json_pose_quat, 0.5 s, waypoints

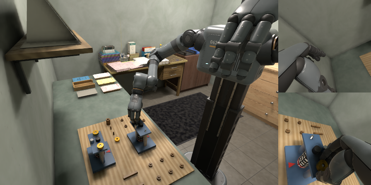R 490 -228 142, 1 1 -100, 84 54 1, 26, tips 17 22 124, 25 66 125, 6 63 125, -13 40 67. L 579 180 586, 0 0 -100, -100 -1 0, 96, tips 17 13 122, 29 -106 123, 6 -107 125, -18 -107 121. Base. Camera 917 281 674, -57 -66 -48, -76 65 1
{"right": {"position": [0.490, -0.228, 0.142], "rotation": [0.002, 0.482, 0.876, 0.005], "gripper": 0.026, "thumb": [0.017, 0.022, 0.124], "index": [0.025, 0.066, 0.125], "middle": [0.006, 0.063, 0.125], "ring": [-0.013, 0.040, 0.067]}, "left": {"position": [0.579, 0.180, 0.586], "rotation": [0.002, 0.709, -0.705, -0.001], "gripper": 0.096, "thumb": [0.017, 0.013, 0.122], "index": [0.029, -0.106, 0.123], "middle": [0.006, -0.107, 0.125], "ring": [-0.018, -0.107, 0.121]}, "base": [0.000, 0.000, 0.000]}

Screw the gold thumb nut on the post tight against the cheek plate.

{"right": {"position": [0.491, -0.228, 0.142], "rotation": [0.003, 0.588, 0.809, 0.005], "gripper": 0.004, "thumb": [0.021, 0.062, 0.108], "index": [0.023, 0.045, 0.118], "middle": [0.006, 0.044, 0.116], "ring": [-0.013, 0.040, 0.064]}}
